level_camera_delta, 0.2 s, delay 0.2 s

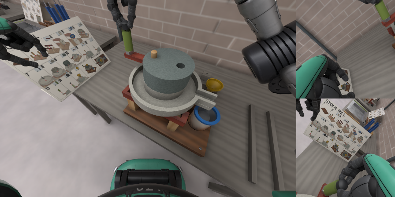R -65 109 343, 0 100 0, -84 0 54, 15, tips 15 31 124, 24 61 126, 6 61 124, -10 41 57, -22 41 52. L -330 175 266, 11 97 23, -41 26 -88, 13, tips 15 -27 124, 15 -68 125, 7 -43 74, -10 -40 66, -22 -39 59. Base. Head 0 42. Camera 470, 0 82 57, 100 0 0

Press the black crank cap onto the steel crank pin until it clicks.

R501495499500500500485t503525491i497485494m500491496r500501499l500500499 L500500500500500500501t500500500i500500500m500500500r500500500l500500499 B500500500 E501500
